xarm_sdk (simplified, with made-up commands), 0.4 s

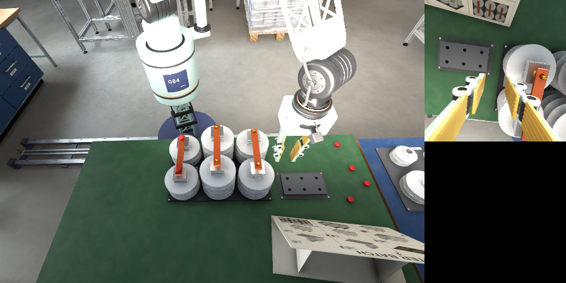R 787 253 212, -2 -2 -100, -34 -94 2, 42. Base. Camera 1078 -78 852, -56 14 -82, 32 94 -6
arm.set_servo_cartesian([787.1, 253.3, 212.1, 178.7, 0.6, -19.7])
arm.set_gripper_position(204)
base.move(0.0, 0.0, 0.0)

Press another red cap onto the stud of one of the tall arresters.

arm.set_servo_cartesian([845.3, 331.0, 165.7, 180.0, -0.2, -19.7])
base.move(0.0, 0.1, 0.0)
